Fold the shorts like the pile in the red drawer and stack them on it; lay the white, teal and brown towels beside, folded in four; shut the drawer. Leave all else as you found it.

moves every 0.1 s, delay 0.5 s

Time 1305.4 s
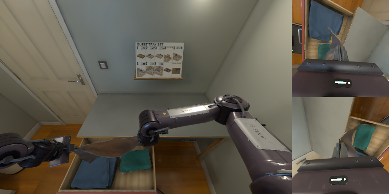C543 R499639320490587549528550418004e576565305 L406639297494593537477462590003e379520229 E500543

hold
hold
hold
L502499499
hold
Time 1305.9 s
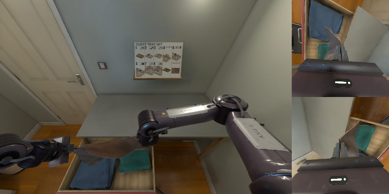C543 R497640320490587549528550418004e573565305 L405639297494593537477462590003e377520228 E500543

hold
hold
hold
hold
hold
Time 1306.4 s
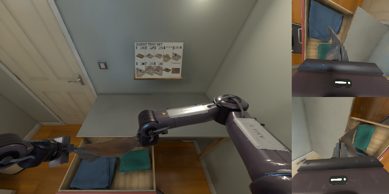C543 R497640320490587549528550418004e573565305 L405639297494593537477462590003e377520228 E500543

hold
hold
hold
hold
hold
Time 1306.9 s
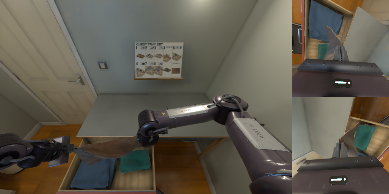C543 R497640320490587549528550418004e573565305 L405639297494593537477462590003e377520228 E500543

hold
hold
hold
hold
hold
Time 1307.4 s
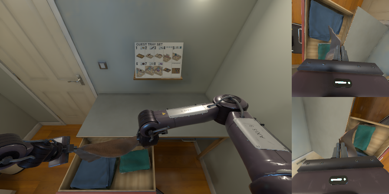C543 R497640320490587549528550418004e573565305 L405639297494593537477462590003e377520228 E500543

hold
hold
hold
hold
hold
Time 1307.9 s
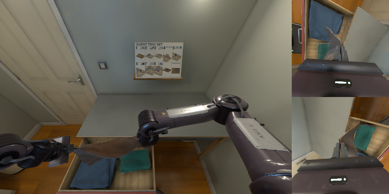C543 R497640320490587549528550418004e573565305 L405639297494593537477462590003e377520228 E500543

hold
hold
hold
hold
hold
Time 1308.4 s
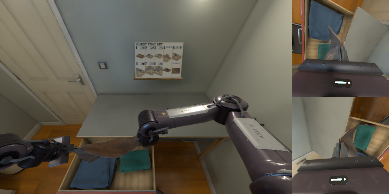C543 R497640320490587549528550418004e573565305 L405639297494593537477462590003e377520228 E500543

hold
hold
hold
hold
hold
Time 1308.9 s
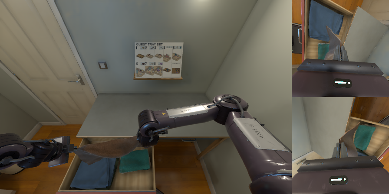C543 R497640320490587549528550418004e573565305 L405639297494593537477462590003e377520228 E500543

hold
hold
hold
hold
hold
